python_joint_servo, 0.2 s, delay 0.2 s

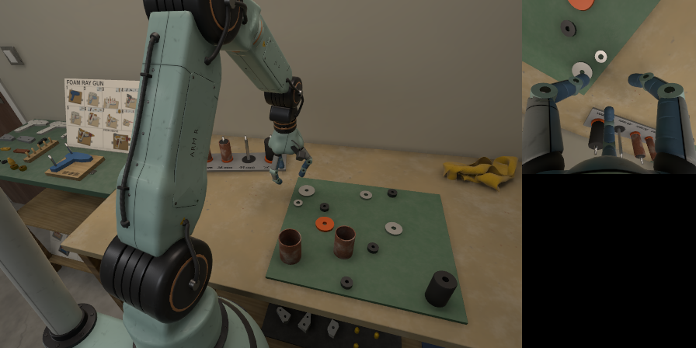R joints 9 23 109 1 42 -109, 453 -76 125, 1 0 -100, -15 99 0, 65, tips 0 -40 146, 35 20 146, -35 20 146. Torso joints 300. Base. Camera -204 -253 664, 73 29 -62, 30 -95 -9
arm.servo_j([0.163, 0.400, 1.901, 0.025, 0.730, -1.899])
arm.gripper.move(0.065)
arm.move_thumb(0.000, -0.040, 0.146)
arm.move_index(0.035, 0.020, 0.146)
arm.move_middle(-0.035, 0.020, 0.146)
torso.move(0.300)
base.move(0.000, 0.000, 0.000)

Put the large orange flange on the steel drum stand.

arm.servo_j([0.363, 0.371, 2.003, 0.050, 0.667, -2.219])
arm.move_middle(-0.035, 0.021, 0.146)
